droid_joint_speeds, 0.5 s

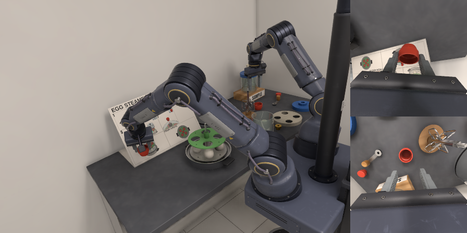R joints -15 42 -57 74 18 70 -15, 522 -399 142, 1 0 -100, 34 94 0, 54. L joints 30 26 9 89 1 40 -57, 550 373 120, 41 -22 -88, 49 87 1, 48. Torso joints 516. Camera -281 753 688, 74 -51 -44, -62 -77 -15

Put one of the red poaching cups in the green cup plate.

[0.00, 0.00, 0.00, 0.00, 0.00, 0.00, 0.00, 0.51, 0.08, -0.30, 0.25, 0.39, 0.09, 0.19, -0.51, 0.60, 0.000]
